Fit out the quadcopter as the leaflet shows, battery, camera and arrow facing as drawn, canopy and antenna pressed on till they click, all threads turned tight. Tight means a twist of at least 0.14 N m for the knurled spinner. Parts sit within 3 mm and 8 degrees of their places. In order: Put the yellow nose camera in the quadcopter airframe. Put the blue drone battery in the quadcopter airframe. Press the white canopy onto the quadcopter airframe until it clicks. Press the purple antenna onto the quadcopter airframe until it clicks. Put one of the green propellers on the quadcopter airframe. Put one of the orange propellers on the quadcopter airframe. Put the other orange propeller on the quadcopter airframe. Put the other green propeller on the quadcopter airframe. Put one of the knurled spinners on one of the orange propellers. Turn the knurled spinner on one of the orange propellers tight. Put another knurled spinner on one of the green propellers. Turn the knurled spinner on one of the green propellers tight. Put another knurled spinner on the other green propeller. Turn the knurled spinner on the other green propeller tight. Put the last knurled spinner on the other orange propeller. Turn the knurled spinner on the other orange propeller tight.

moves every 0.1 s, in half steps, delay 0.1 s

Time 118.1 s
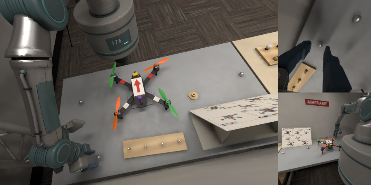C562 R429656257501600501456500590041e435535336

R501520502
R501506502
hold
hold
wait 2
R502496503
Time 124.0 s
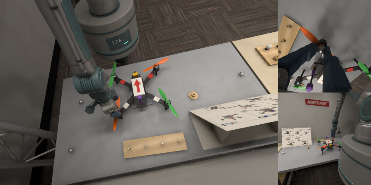C562 R456641305500600500457500590022e451493353

R501500502
hold
hold
R504498502500540500500
R508498502500580500500
R510498501500602500500
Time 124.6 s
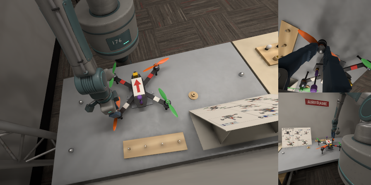C562 R457641305500600500476500597021e452494353

R512498500499612498500
R511498498499618498500
R510498497498618497500
R509498495498618497500
R508498493499618498500
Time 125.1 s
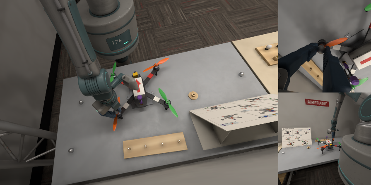C562 R459641304499600500574500567021e453494352

R505498492499618498500
R503496493499618498500
R500496493499618498500
R499496494497618499500
R497496495497620499500
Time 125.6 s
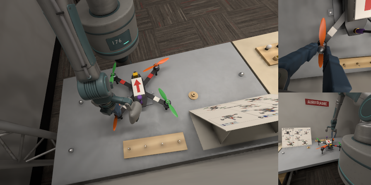C562 R459641301500600501593501463021e453496352

R495496496497620499500
R495498499497618499500
R495498499497618499500
R494498501497618499500
R493498504497618499500
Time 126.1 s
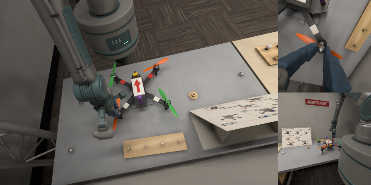C562 R457642300500600501507501400021e452496351

R494498506497620499500
R495498508498618501500
R498498508500608500500
R500498507500592500510
R499498503498554501500
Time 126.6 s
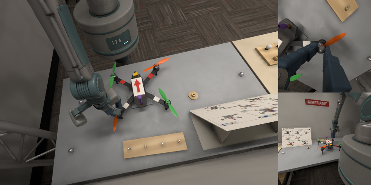C562 R454642302501600500416501446021e450496351

R500500500498518501500
R500500500
R499498503
hold
hold
hold
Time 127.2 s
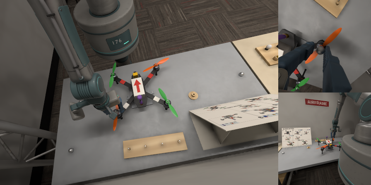C562 R454642301500600500408500460031e450496351

hold
R503498501500460500500
R505500497500420500500
R509500495500396500500
R511498496500386500500
R514496496498382501500
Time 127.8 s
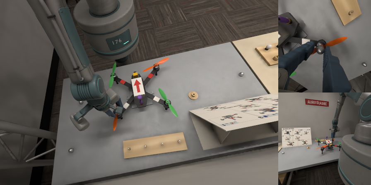C562 R455642300500600500439500421031e450497351

R513496499498382501500
R514496503500382500500
R513498506500382500500
R512498509500382500500
R512498512500382500500
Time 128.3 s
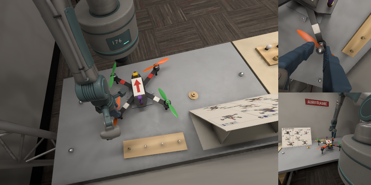C562 R458642300500600500545500411031e452497351

R510496513500382500500
R507496515500382500500
R502498515500382500500
R500498516500382500500
R498498515501382502500
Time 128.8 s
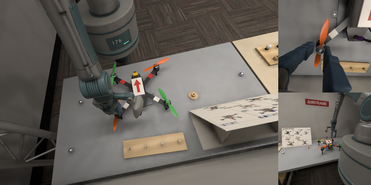C562 R460642303500600500600500502031e454496352

R494496513501382502500
R491498512500382500500
R490498511500382500500
R488496507501382502500
R487496505501382502500
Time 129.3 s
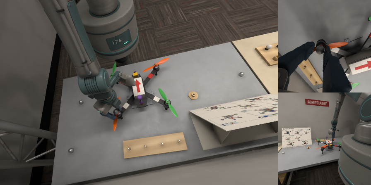C562 R458642306500600500542500591031e453494352

R488498503500382500500
R488498500498382501500
R489498497499382503500
R490496495499384503500
R493496492501392502500
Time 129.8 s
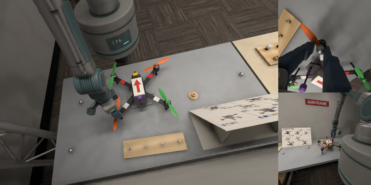C562 R455642305500600500436500577031e451494352

R496496493500406500500
R500498496498444501500
R503498501498482501469
hold
hold
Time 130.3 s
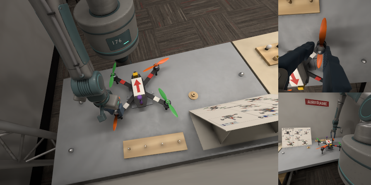C562 R454642303500600500402500521031e450495352

hold
hold
hold
R501496502499506498500
R503496505499540498500
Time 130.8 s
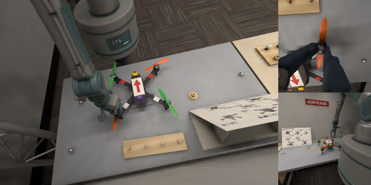C562 R454642304499600500402500522022e450495352

R505496509499578498500
R508496509501602497500
R511496510501612497500
R511496507499616498500
R513496506499618498500
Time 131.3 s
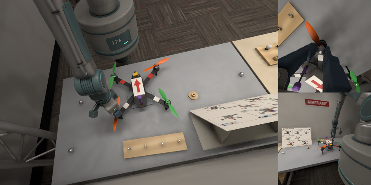C562 R455642305499600500441500581022e451494352

R514496503498618497500
R513496502498618497500
R512496500498618497500
R511496498499618498500
R510496497499618498500
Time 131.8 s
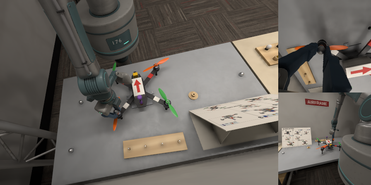C562 R458642305500600500547500588022e453495352

R509496495497618499500
R506496494497618499500
R503496493499618498500
R500496493499618498500
R499496494498618501500
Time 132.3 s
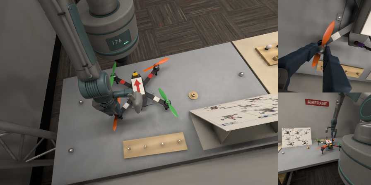C562 R460642302500600501600500496021e453496351

R497496495498620501500
R495496496499620498500
R493496497499618498500
R493496500500618500500
R492498502498618501500
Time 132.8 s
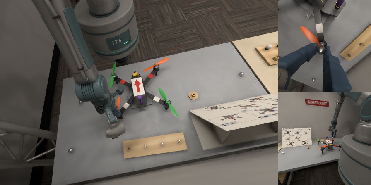C562 R458642300501600500539500408021e452497351

R490498503498618501500
R492498507500618500500
R493498509500618500500
R495498510500610500500
R496498509500592500510
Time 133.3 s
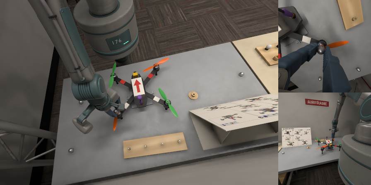C562 R455642301500600499435500424021e451496351

R499498505500554500500
R498498501500518500500
R499496503
hold
R500498504500500500500
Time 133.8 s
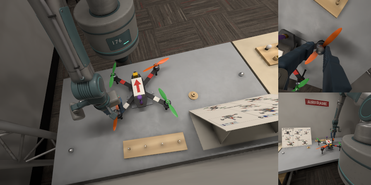C562 R454642301500600499408500460031e450496351

R499498503
hold
hold
hold
R504498500500460500500
R507498496500418500500
